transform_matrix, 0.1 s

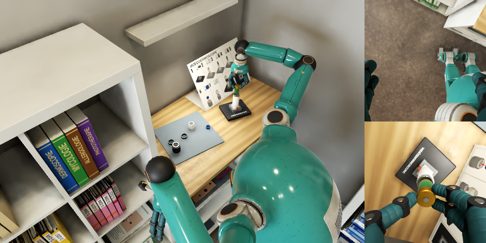R 356 -514 195, 1 0 -100, 100 3 1, 17, tips 0 -18 145, 12 17 146, -12 15 146. L 265 339 345, 1 -1 -100, 0 -100 1, 126, tips 0 75 145, 12 -74 147, -12 -74 147. Base. Camera 11 621 1120, 38 -59 -71, -87 -48 -6
right matrix: -0.034 0.999 0.006 0.356 0.999 0.034 0.003 -0.514 0.003 0.007 -1.000 0.195; gripper: 0.017; thumb: 0.000 -0.018 0.145; index: 0.012 0.017 0.146; middle: -0.012 0.015 0.146
left matrix: 1.000 0.001 0.005 0.265 0.001 -1.000 -0.006 0.339 0.005 0.006 -1.000 0.345; gripper: 0.126; thumb: 0.000 0.075 0.145; index: 0.012 -0.074 0.147; middle: -0.012 -0.074 0.147
base: 0.000 0.000 0.000

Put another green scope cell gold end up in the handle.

right matrix: -0.034 0.999 0.002 0.355 0.999 0.034 0.011 -0.515 0.011 0.002 -1.000 0.192; gripper: 0.003; thumb: 0.000 -0.009 0.142; index: 0.012 0.009 0.144; middle: -0.012 0.008 0.144
